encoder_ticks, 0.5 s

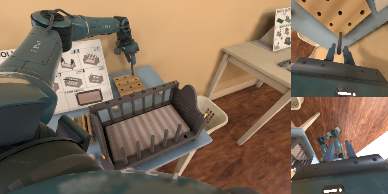R joints 116 60 -99 93 -64 112 -128, 409 -327 300, -24 6 -97, -25 -97 0, 35. L joints 99 52 -119 50 -70 63 -5, 598 508 120, 26 0 -97, -1 100 0, 26. Torso joints 321. Base. Head 36 45. Camera 95 48 512, 57 42 -71, 59 -81 0
3365,2729,927,3109,1314,3325,592,35,3180,2639,691,2621,1252,2760,1991,26,321,0,0,2048,2457,2560

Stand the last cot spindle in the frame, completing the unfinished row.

3365,2730,927,3109,1314,3325,592,35,3172,2638,693,2619,1253,2753,1989,0,321,0,0,2048,2456,2560
